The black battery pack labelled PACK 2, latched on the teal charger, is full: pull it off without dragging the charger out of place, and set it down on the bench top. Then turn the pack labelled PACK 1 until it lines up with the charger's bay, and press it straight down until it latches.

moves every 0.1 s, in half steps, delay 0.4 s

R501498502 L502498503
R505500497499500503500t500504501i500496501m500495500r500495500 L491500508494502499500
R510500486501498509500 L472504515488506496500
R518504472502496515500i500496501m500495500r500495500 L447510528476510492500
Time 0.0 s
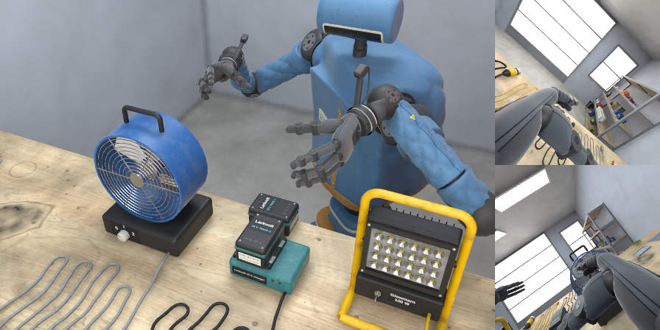C537 R481665562540514409413473458096t517487622i529606624m506607625r482607621e499721669 L515638446402521500498491600096t517513622i529394624m506393625r482393621e611676438

R526508455504496521500t500506501i499494500m500495500r500495500 L424518540463516486500
R533510447505494527500t500508501m500495500r500495500 L415524546452522483500
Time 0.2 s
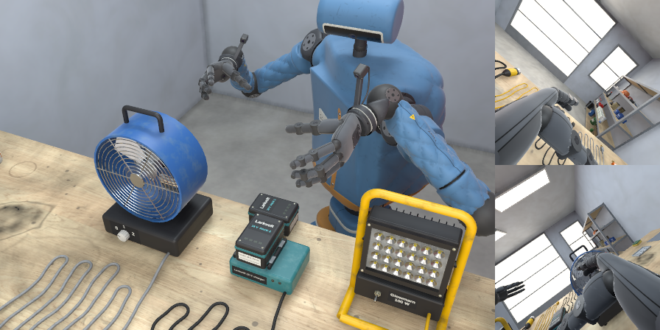C537 R481666562540514409413473458096t517487622i529606624m506607625r482607621e499721669 L515638446402521500499491600096t517513622i529394623m506393625r482393621e611676438

R537512442507492531500i500495500m500495500r500495500 L420526545446524482500
R537512439506492532500t500504500i500495500m500495500r500495500 L431528545443528481500
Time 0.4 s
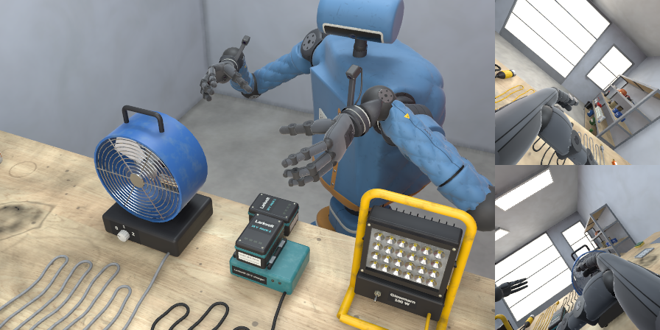C537 R482666560540517410415469457095t517491623i529602625m506603625r482602621e498721668 L511639448403523502501498600096t517513622i529394623m506393625r482393621e612673439

R539512438505494530500t500503500i499495500m500495500r500495500 L445530541443530481500
R539514438505494530500t500503500i500495500m500495500r500495500 L461530532443530481500
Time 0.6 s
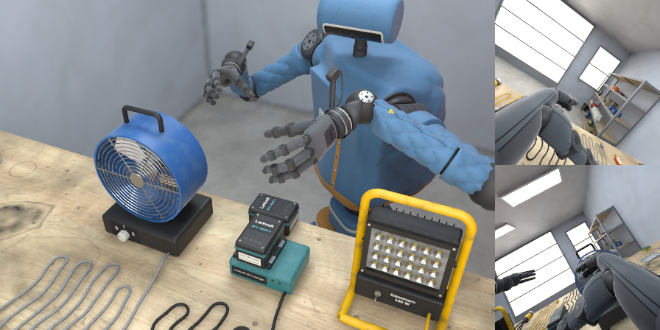C537 R486668554540522411419463455088t517494623i528598625m506600625r483599621e496722664 L501642452405530504508514599096t517513622i529394623m506393625r482393621e613660440

R539516438506492532500t500504500i500495500m500495500r500495500 L472530527443530481500
R539516438506492532500i500495500m500495500r500495500 L483530522443532481500
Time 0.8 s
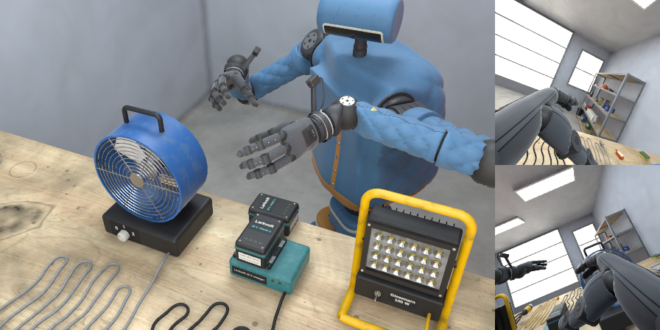C537 R489669547540529413426454451081t517499624i528596625m506597625r483596621e494721658 L492646457408538506519533592096t517513622i529394623m506393625r482393621e611648442

R539516438505494530500t500503500i500495500m500495500r500495500 L491530520447534479500
R539518438505494530500t500503500i500495500m500495500r500495500 L500532514448534478500
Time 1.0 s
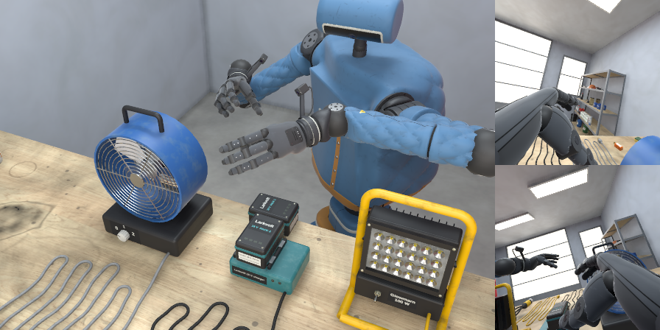C537 R494671540538535414433447448076t517500624i528592625m506594625r483593621e492722652 L487650461412547507533550580096t517513622i529394623m506393625r482393621e608642444

R538520436507494531500t500503500i500495500m500495500r500495500 L507534512451534479500e512466519
R536520437507494531500t500504500i500495500m500495500r500495500 L514536508456534475500e511452529
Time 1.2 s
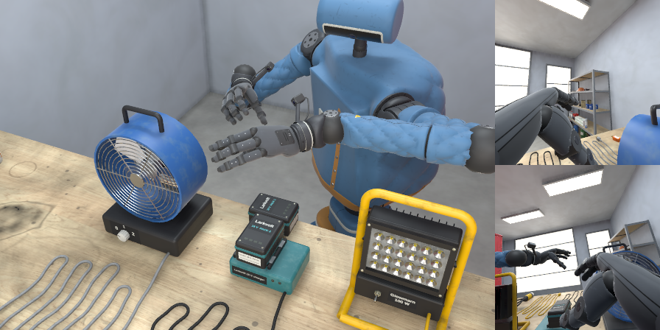C537 R498674532536542416442440445071t517502624i527589625m506591625r484590621e490721646 L484654464417555506546562563096t517513622i529394623m506393625r482393621e606641444

R536520437505492530500i500495500m500495500r500495500 L519536504461534472500e507444534
R536524437505492530500t499504500i500495500m500495500r500495500 L523538502466534472500e498438539
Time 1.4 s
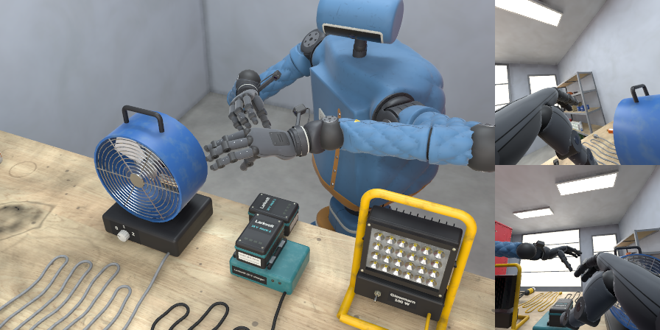C537 R502676525533547418450435443066t517504624i527586625m506588625r484587621e489720639 L483658465422563504558569543096t517513622i529394623m506393625r482393621e607640445

R535526436505494530500t499504500i500495500m500495500r500495500 L523540500470532471500
R532528435505494530500t500504500i500495500m500495500r500495500 L526544496475530468500
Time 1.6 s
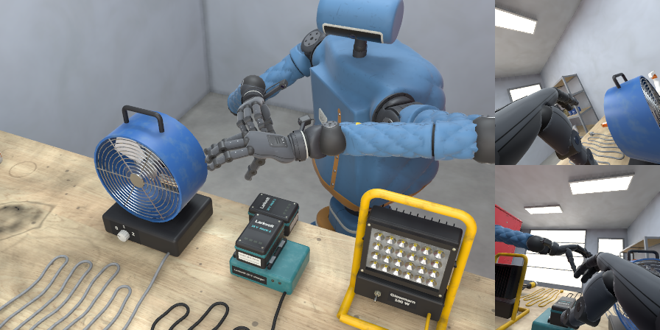C537 R506679518529553420460431439061t517506624i527583625m506585625r484584621e488719633 L484663466429570502569569522096t517513622i529394623m506393625r482393621e608636447

R532530435506494532500t500504500i500495500m500495500r500495500 L526546493482530464500
R531532436506494532500t500504500i500495500m500495500r500495500 L526548493487528461500
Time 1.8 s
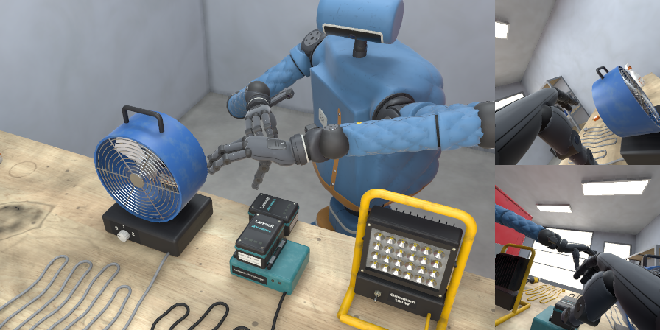C537 R510682510525558422470428437056t517508624i527580625m506582625r484581621e488717626 L486668466437578500578563502096t517513622i529394623m506393625r482393621e610630450

R530532434505492530500t500505500i500495500m500495500r500495500 L525550491492526458500
R527534434505492530500t500505500i500495500m500495500r500495500e498452447 L521550489499524456500e426478518
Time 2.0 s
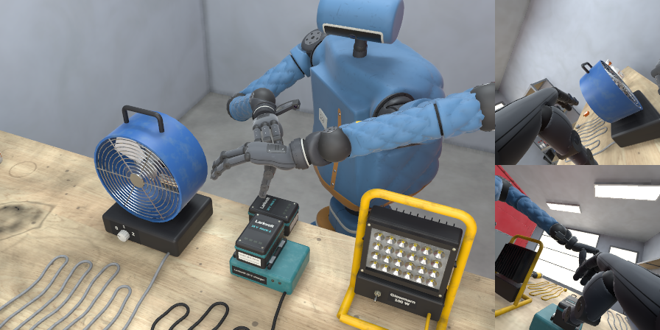C537 R513686503519562424481426435051t517510624i526577625m506578625r485578621e488715620 L489673465446584498584553486096t517513622i529394623m506393625r482393621e609624455

R524538433505494530500t500505500i500495500m500495500r500495500e493432448 L516552488503520456500e425500500
R523540434506494529500t500505500i500495500m500495500r500495500e498430447 L513544490505514459500e432510493
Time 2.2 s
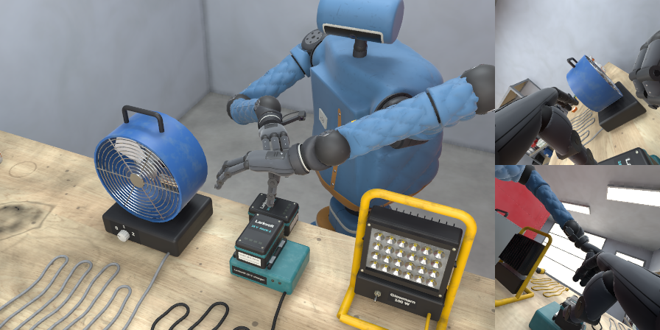C537 R517690495513566426492426433046t517512624i526574625m506575625r485575621e488712613 L493679464459591498588539473096t517513622i529394623m506393625r482393621e605617460

R519540436505494527500t500506500i500495500m500495500r500495500e512448443 L508530495505510471500e449516490
R516532450503496524500t500506500i500495500m500495500r500495500 L506514499502506485500e470514490
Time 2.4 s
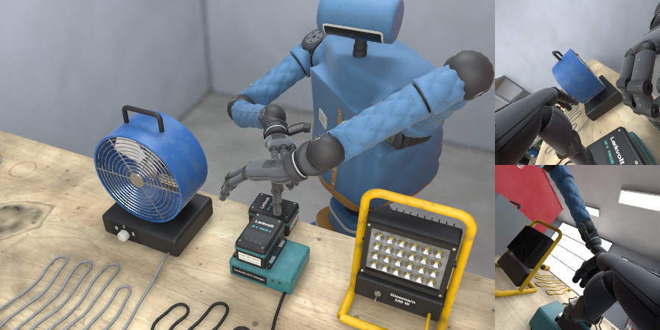C537 R520694487508568428503427431040t517515624i526571625m506572625r485572621e489709607 L496685463475597500590524464096t517513622i529394623m506393625r482393621e598612464

R510520468502496515500t500506500i500495500m500495500r500495500 L503502501
R505508485501498509500t500506500i500495500m500495500r500495500
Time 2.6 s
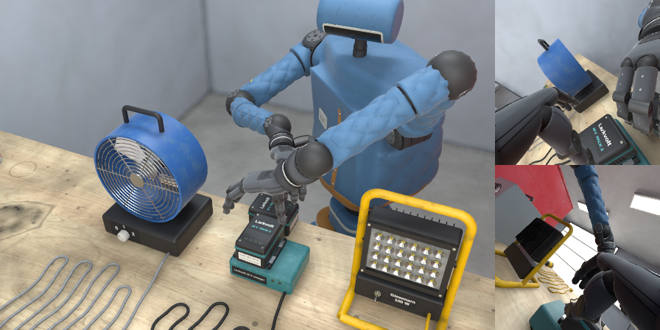C537 R522699479501571429513430430034t517518624i525568625m506569625r485569621e488702601 L498692461491600503590509457096t517513622i529394623m506393625r482393621e591611464

R502502496t500506500i500495500m500495500r500495500
Rt500506500i499495500m500495500r500495500
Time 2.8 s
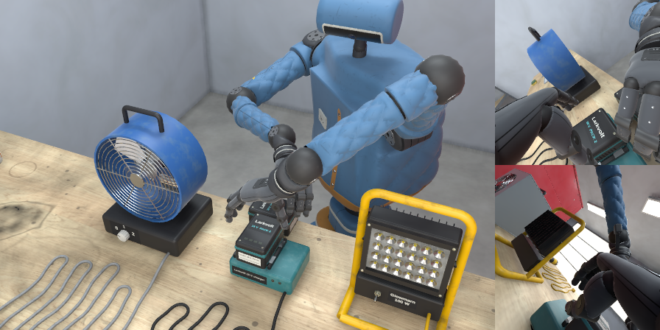C537 R524704472495572431522433429027t517521624i525565625m506566625r486566621e489696595 L499695460501600505589501454096t517513622i529394623m506393625r482393621e585613463

Rt500506500i499494500m500495500r500495500
Rt500506500i499494500m500495500r500495500
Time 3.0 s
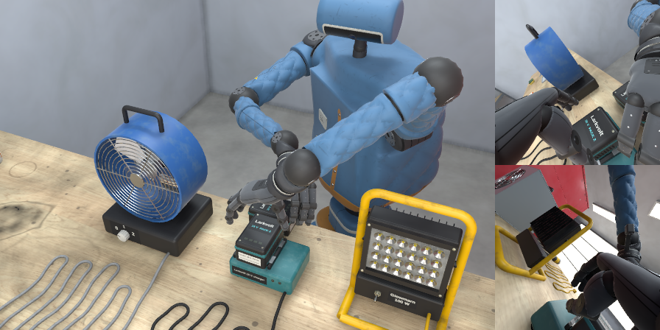C537 R524706469492572431526435429021t517525624i525562625m506563625r486563621e491694591 L499695460502600505589500454096t517513622i529394623m506393625r482393621e584613463

Rt500506500i500495500m500495500r500495500 L502496503
Rt500506500m500495500r500496500
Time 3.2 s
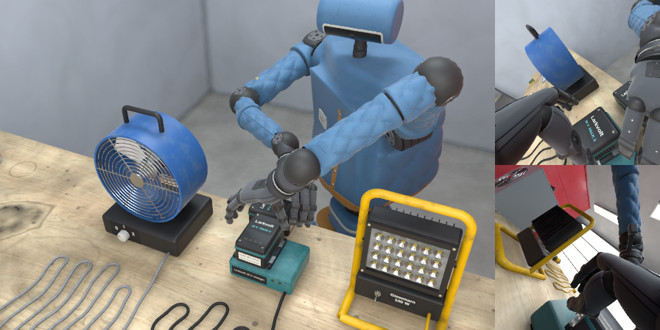C537 R524706468492572431527435429014t517528624i525559625m506560625r486560621e492694590 L499695460502600505589500454096t517513622i529394623m506393625r482393621e584613463

R504494507t500506500 L503494505
Rt500506500 L503494505
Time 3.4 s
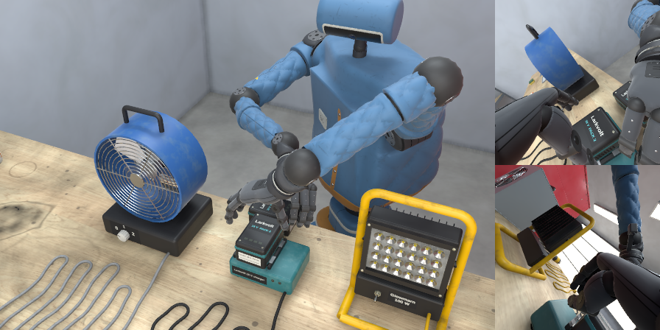C537 R524706468492572431526435429008t517532624i524555625m506557625r487557621e492694590 L499695460502600505589500454096t517513622i529394623m506393625r482393621e584613463

Rt501507498i500496499m500498499 L503494505
Rt501513495i499493497m500496498 L502496503
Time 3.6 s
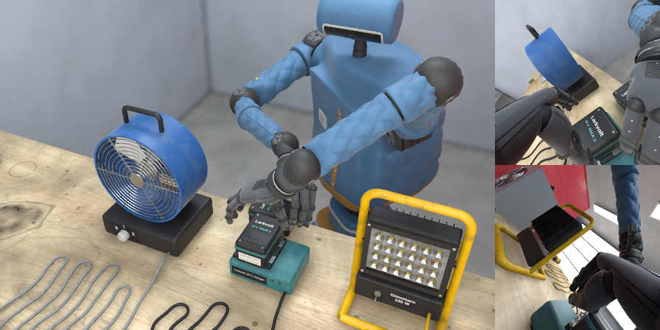C537 R524706468492572431526435429001t517535624i524552625m506554625r487554621e492694590 L499695460502600505589500454096t517513622i529394623m506393625r482393621e584613463

Rt501513495i499492497
Rt502513495i499492496
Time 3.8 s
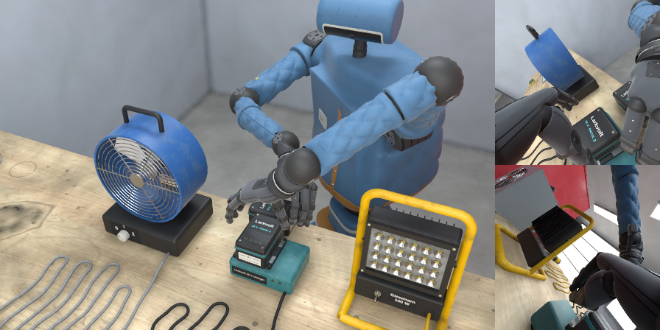C537 R525706469492572431526435429000t517538624i524552625m506552625r487552621e492694590 L499695460502600505589500454096t517513622i529394623m506393625r482393621e584613463

Rt501508497i500494497m500498499
Rt501501499i500498499m500499500
Rm500499500 Lm500501500r500501500
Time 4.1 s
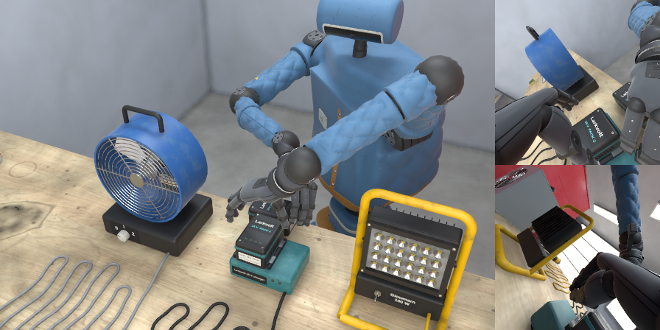C537 R525706469492572431526435429000t516542623i524551625m506550624r487552621e492694590 L499694461502600505589500454096t517513622i529394623m506393625r482393621e585613463

R499502498 L501510502t500496501i500504501m500505500r500505500
R496510490t500503499i500498499 L501530502501498497500e490524476
R493522481 L501546502i500504501m500505500r500505500e492536465
R488532470 L501554502t500494501i499506500m500505500r500505500e491540463
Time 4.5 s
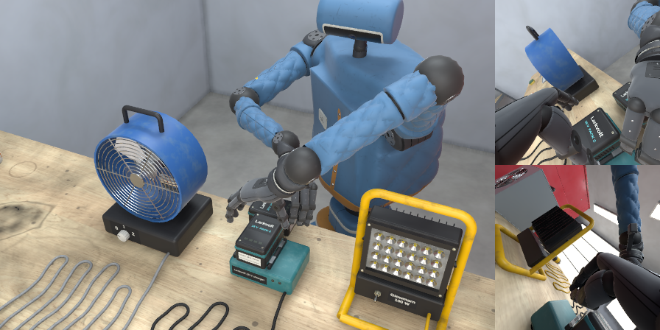C537 R525706469492572431526435429000t516541623i524552625m506550624r487552621e492694590 L499694460502600505589500454096t517513622i529394623m506393625r482393621e585613463

R489534471499500498500 L499548503t500492501m500505500r500505500e489534471
R495530484 L500534504i500505500m500505500r500505500e488522484
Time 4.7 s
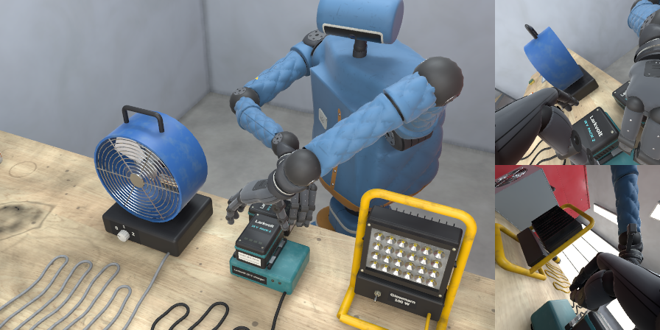C537 R524707468492572431526435429000t517540623i524552625m506550624r487552621e492694590 L499697460502600505589500454096t517511623i529396624m506396625r482396621e584614463

R497526495500500500500 L503518505t500496500i500505500m500505500r500505500
R500524500 L502506503t500497500i499505500m500505500r500505500
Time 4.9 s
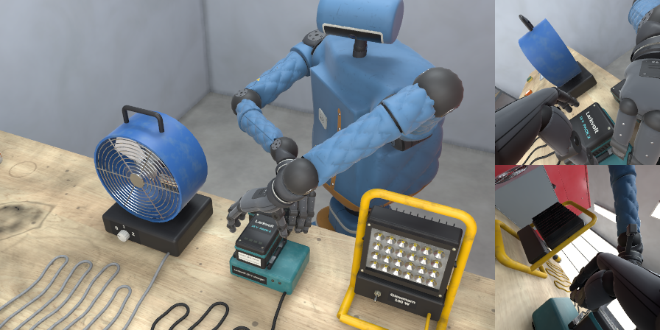C537 R523710465492572431526435429000t516541623i524552624m506550624r487552621e493694589 L499703460503600505589499455094t517509623i529399625m506399625r483399621e584617459

R502520503 Lt500497500i500505500m500505500r500505500
R501520502t502508498i499494498m500498499 Lt500496500i500499500m500505500r500505500
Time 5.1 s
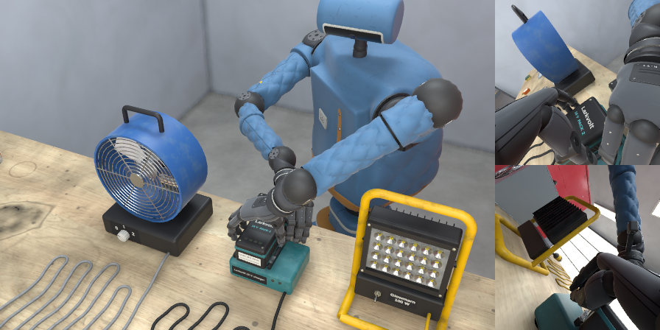C537 R522714462492572431526435429000t516541623i524552624m506550624r487552621e496696587 L499708460503600505589499455084t517503624i528403625m506402625r483402621e583621456

R500518500t504517492i499486494m500493496 Li500499500m500500501r500500501
Rt506526486i498479491m500489494 Lt500501500i500501500m500501500r500501500
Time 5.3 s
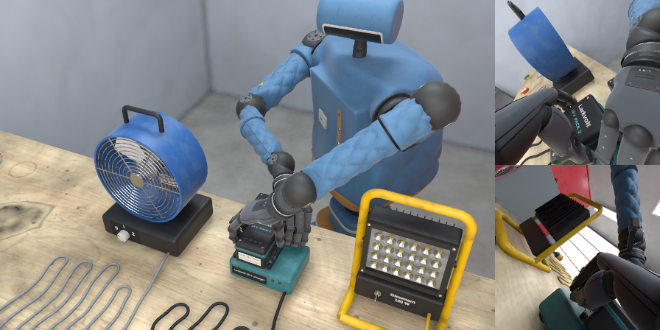C537 R522717461493572431526435429000t516541623i524552625m506550625r487552621e497697586 L499710460503600505589499455079t517501624i528406625m506405624r483405621e582622455

Ri498480490m500489494 L503498501t500488501i499510501m500505500r500502500
Rt505522487i498481491 Lt501474499i499517500m500509499
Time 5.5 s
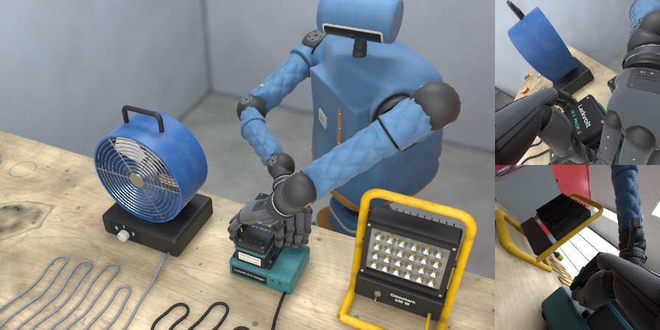C537 R522718462493571430526434430000t515545622i524554625m506552625r487552621e497699586 L499710461503600505589499455075t517499624i528408625m506407625r483407621e582622455

R501510502t505519489i498480491m500489495r500496500 Lt501465496i498521500m500512499r500505500
R501514502t504515492i499483493m500490495 Lt502466496r500506500
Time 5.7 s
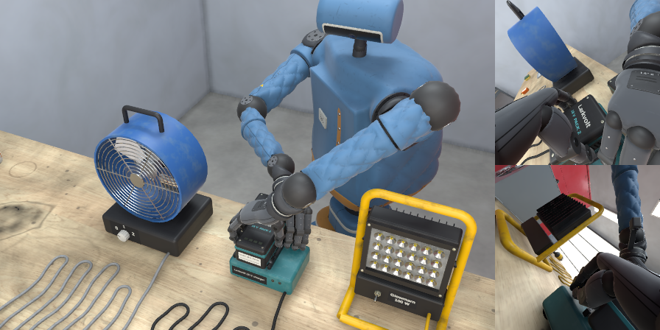C537 R522718462493571430526434430000t515547621i524553625m506552625r487552621e497699586 L499710461503600505589499455075t517498624i528406625m506407625r483407621e582622455

R501518502t504511495i499485494m500492496 Li498521499m500512499
R501520502t503506498i499488496m500493497 L503494501
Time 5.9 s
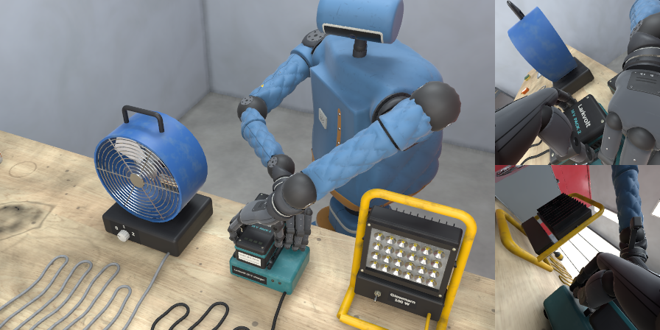C537 R522719461493572430526434430000t515548620i524552625m506552625r487552621e497699586 L499710461503600505589500455072t517496624i528408625m506408625r483407621e582622455

Rt503501500i499491497m500494498 L503490501
R500520500t503498502i499492497m500495498 L501484502
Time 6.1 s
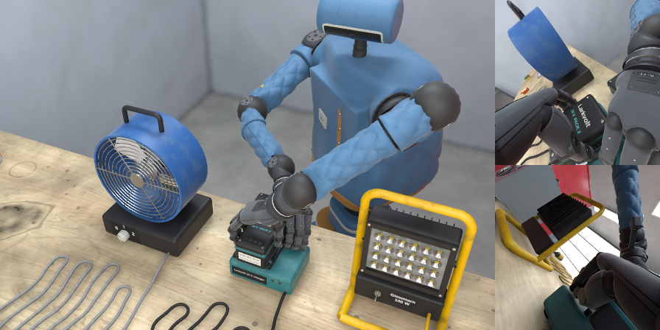C537 R522719461493571430526434430000t515548620i524552625m506553625r487550621e498699586 L499710461503600505589500455070t517495624i528409625m506408625r483408621e582622455

L501478502
L501470502
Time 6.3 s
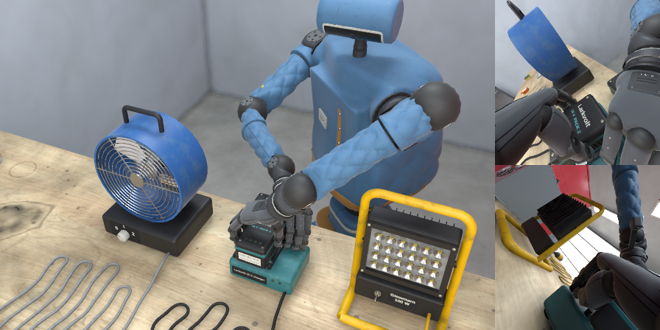C537 R522719461493571430527434430000t515549620i524552625m506553625r487548621e498700586 L499710461503600505589500455070t517495624i528409625m506408625r483408621e582622455

L499462503
Rm500494498 L499460503e506492506
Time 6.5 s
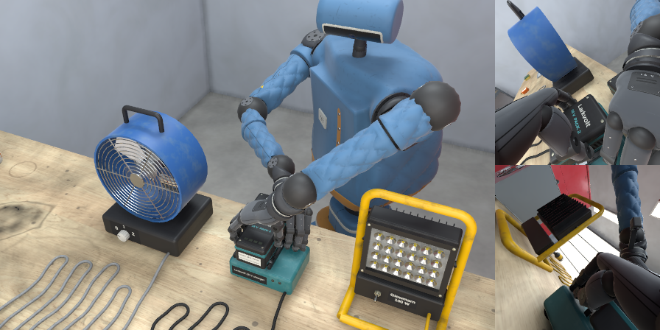C537 R522719461493571430527434430000t514548620i524552625m506553626r487548621e498700586 L499710461503600505589499455070t517495624i528409625m506408625r483408621e582622455

L501466502e509500499
Rt503499501 L503474501e504498500
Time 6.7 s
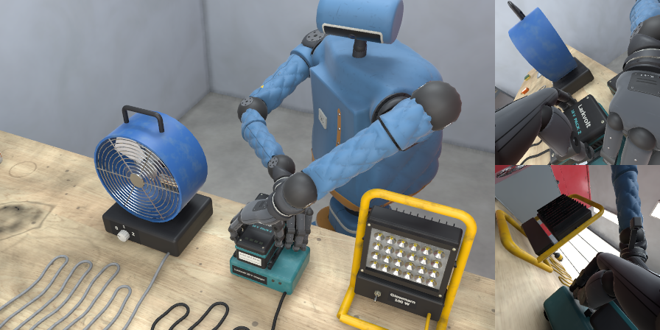C537 R522718461493571430527434430000t514548620i524552625m506554626r487548621e498700586 L499709460503600505589500455070t517495624i528409625m506408625r483408621e583622455

L501484502e498498501
Le494500501
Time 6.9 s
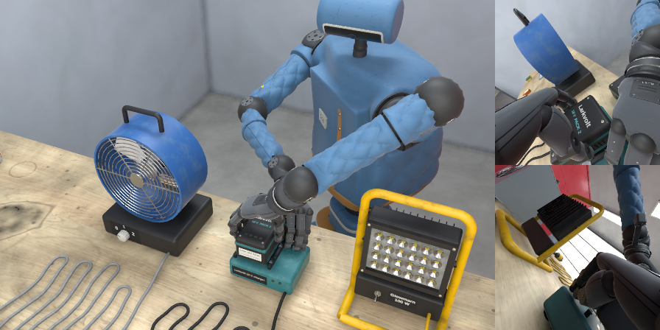C537 R522719461493571430527434430000t514548621i524552625m506554626r487548621e498700586 L499705461503600505589500455070t517495624i528409625m506409625r483408621e584621456

hold
hold
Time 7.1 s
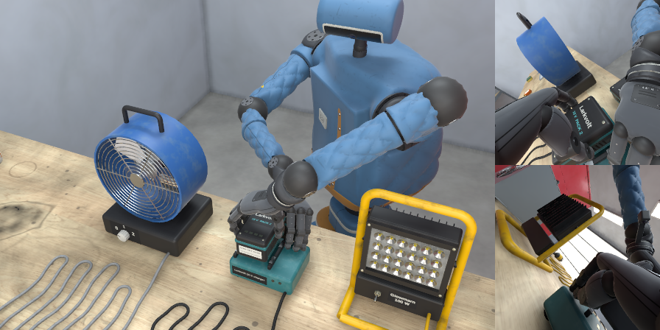C537 R522719461493571430527434430000t514548621i524552625m506554626r487548621e498700586 L499702460503600505589500455070t517496624i528409625m506409625r483409621e585621456

hold
hold
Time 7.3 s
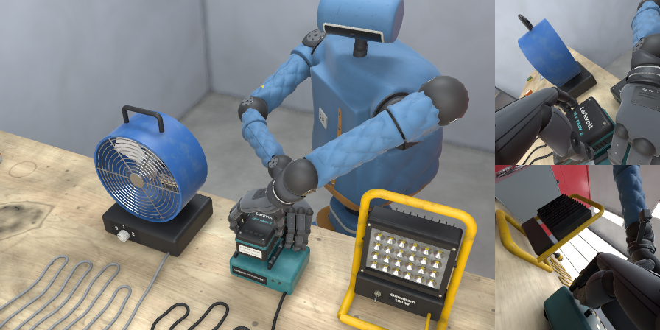C537 R522719461493571430527434430000t514548621i524552625m506554626r487548621e498700586 L499701461503600505589499455070t517496624i528409625m506409625r483409621e586620456

L500494500
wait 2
R497520502 L500494500
R496508505 L490494499500498500500
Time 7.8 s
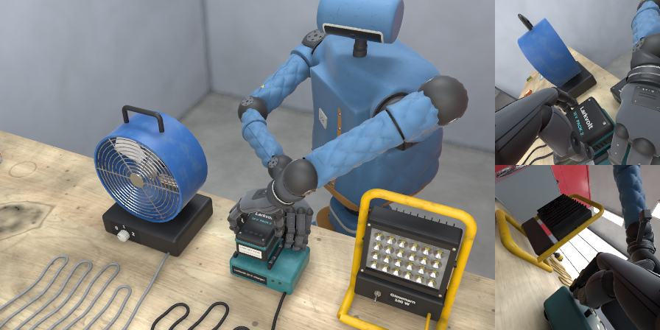C537 R522719461493571430527434430000t514548621i524552625m506554626r487548621e498700586 L499702461503600505589499455070t517496624i528409625m506409625r483409621e585620456

R497492511506502501500 L475494497500494500500
R500466531t503498501i500497498m500496497r500503500 L452492495498490501500e460512497
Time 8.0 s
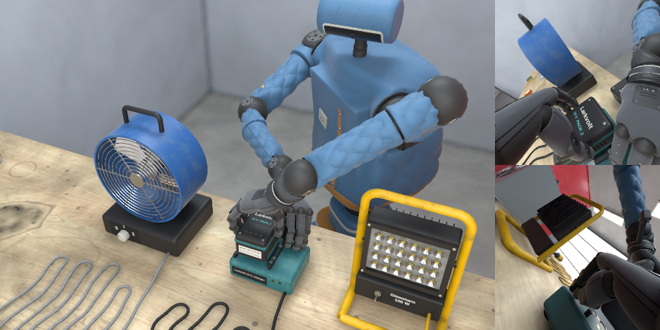C537 R522719461493571430527434430000t514548621i524552625m506554626r487548621e498700586 L499702460503600505589499455070t517496624i528409625m506409625r483409621e585620456

R502442553504502500500i500498499m500498498 L435492494498486501500e450524491
R498434572 L425492490501484502500e443530491
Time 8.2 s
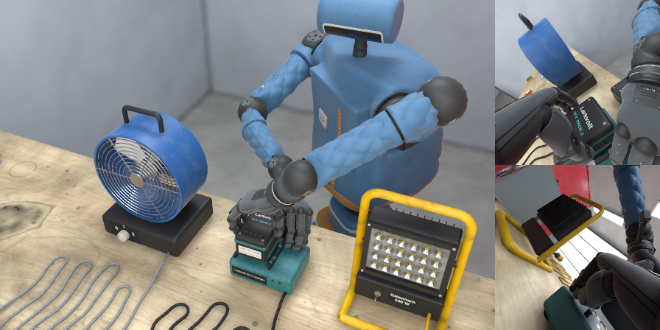C537 R522718461493571430527434430000t514548621i524552625m506554626r487548621e498700586 L498702460503600505589499455070t517496624i528409625m506409625r483409621e585620456

R487440586t503505499i500497499m500497499 L421492486501482502500e434532496
R476446590t503506498i500496498m500497498 L418492485499480503500e431530503
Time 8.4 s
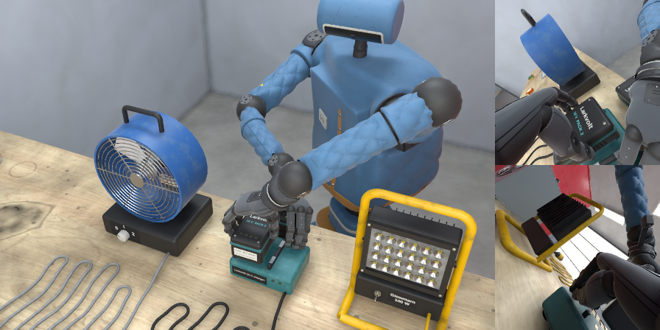C537 R522717462492572432526435428000t515544622i524550625m506551626r487548621e497698586 L494702459503600505591499458070t517496624i528409625m506409625r483409621e583620456

R470448592t503507498 L419494487499482503500e428530509
R468448593t503503500i500498499m500498499 L429502488499484503500e432530512
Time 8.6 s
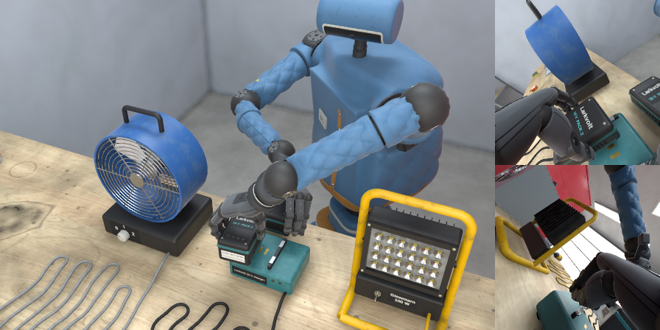C537 R522710469492573432526436428000t515543622i524550625m506552625r487550621e493695590 L486702458503600505593499463070t517496624i528409625m506409625r483409621e577623456

R468448593500500500500t502499500i500500499m500499499 L443516491501486502500e442538505
R468448593t501498500i500501500 L464536494501490502500e455540500
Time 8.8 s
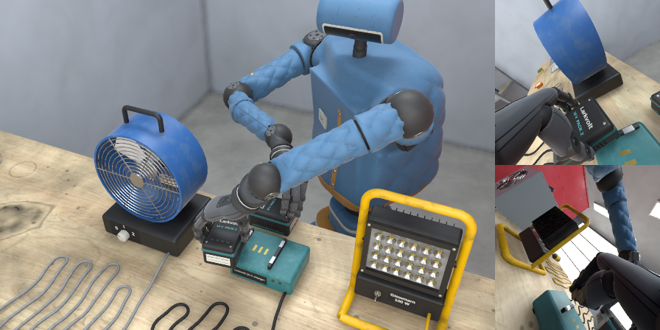C537 R520704479492573432526436428000t515543622i524550625m506552625r487551621e487692597 L477702456503600506595499470070t517496624i528409625m506409625r483409621e571626455

R468448593t501498500m500499499 L482554497498496501500e468542494
R468446593t501500500 L496558500
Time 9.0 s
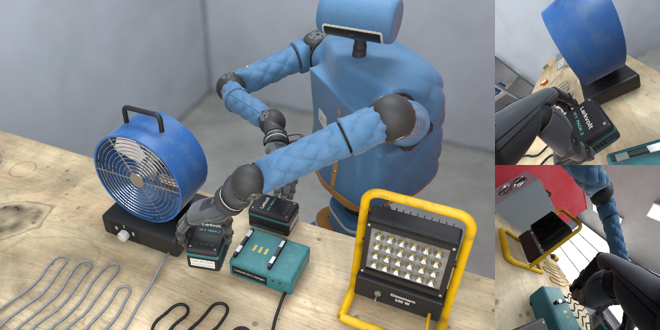C537 R516699489492573432526436428000t515544622i524550625m506552625r487551621e482689606 L468702454502600506597500476070t517496624i528409625m506409625r483409621e563629456

R468448593i500501500 L501552502
R471450589 L502536503
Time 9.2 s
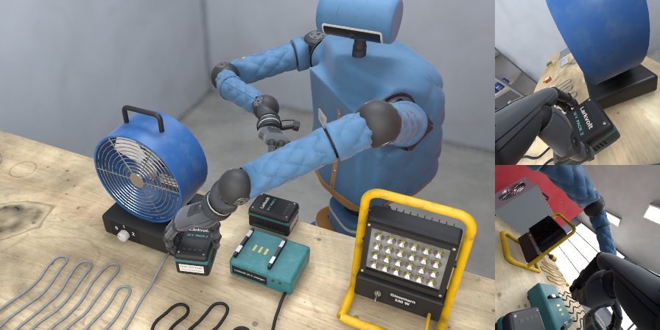C537 R512693499491573432526436428000t515543623i524550625m506552625r487551621e477684616 L462706453502600507598500481070t517496624i528409625m506409625r483409621e557632457

R473454581t501501500 L502522503
R480464562t501500499i500502500 L504512502
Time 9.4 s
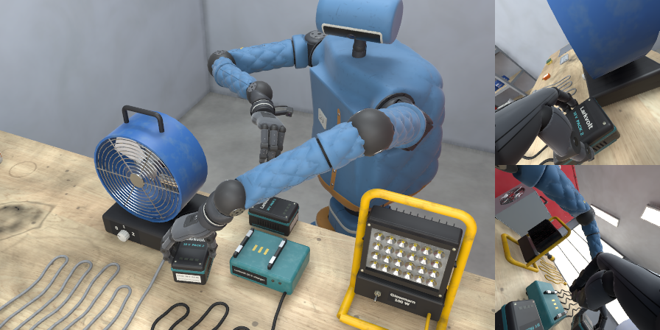C537 R508688509491573432526436428000t515542622i524550625m506552625r487551621e475679626 L460713452502600506598499481070t517496624i528409625m506409625r483409621e554636457

R488476541i500502500 L504504502
R496488519i500502500 Lt503465495m500510499
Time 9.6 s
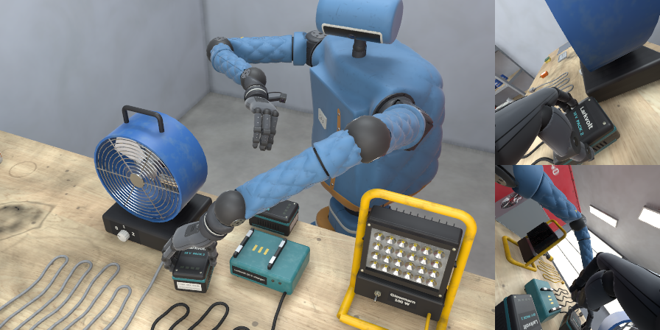C537 R504683518491573432526436428000t515542622i524550625m506552625r487551621e474672638 L460719452502600506598500481070t517496624i528409625m506409625r483409621e553640456

hold
R501498502m500499500
